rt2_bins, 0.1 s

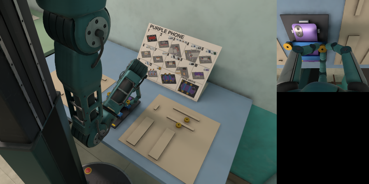R 170 248 68, 0 0 -100, 47 -88 0, 20, tips 0 -20 152, 15 9 152, -15 9 151. Base. Camera 212 -382 719, 0 73 -68, 100 5 6

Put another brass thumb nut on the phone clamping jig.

0 128 128 126 127 129 130 246 128 128 128 128 128 128 128 128 128 128 128 128
